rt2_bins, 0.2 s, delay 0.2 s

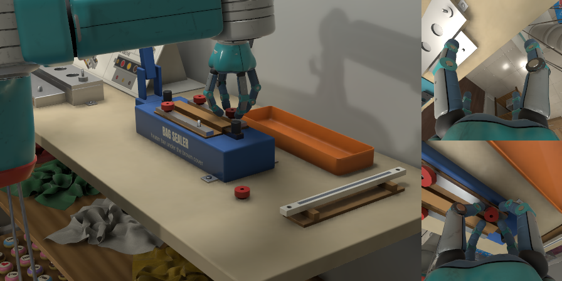R 528 -151 91, 0 1 -100, -27 -96 -1, 36, tips 0 -25 123, 25 0 123, 0 24 123, -25 0 123. L 339 336 191, 0 0 -100, 0 -100 0, 126, tips 0 73 123, 73 0 123, 0 -73 123, -73 0 123. Camera -275 -1090 495, 58 73 -35, 78 -63 -2

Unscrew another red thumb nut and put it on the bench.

0 128 128 129 128 129 37 181 128 128 128 128 128 128 128 128 128 128 128 128 128 128 128 128 128 128 0 128 128 128 128 128 128 128 128 128 128 128 128
